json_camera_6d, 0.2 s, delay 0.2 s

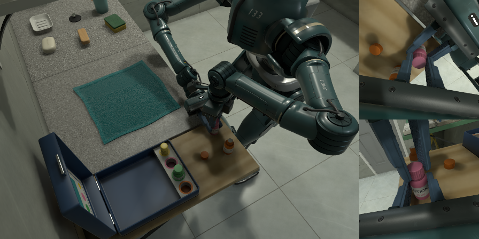R 118 23 973, 44 84 -31, -89 37 -27, 30. L 116 2 945, 1 59 81, 54 -69 49, 25. Base. Camera 837, 0 -59 -81
{"right": {"position": [0.118, 0.023, 0.973], "rotation": [0.109, -0.398, -0.911, -0.891, 0.368, -0.267], "gripper": 0.030}, "left": {"position": [0.116, 0.002, 0.945], "rotation": [-0.844, -0.431, 0.319, 0.536, -0.686, 0.492], "gripper": 0.025}, "base": [0.000, 0.000, 0.000]}

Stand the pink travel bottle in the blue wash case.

{"right": {"position": [0.117, 0.023, 0.973], "rotation": [0.110, -0.394, -0.913, -0.890, 0.370, -0.266], "gripper": 0.000}, "left": {"position": [0.116, 0.002, 0.945], "rotation": [-0.844, -0.429, 0.323, 0.536, -0.682, 0.498], "gripper": 0.036}, "base": [0.000, 0.000, 0.000]}
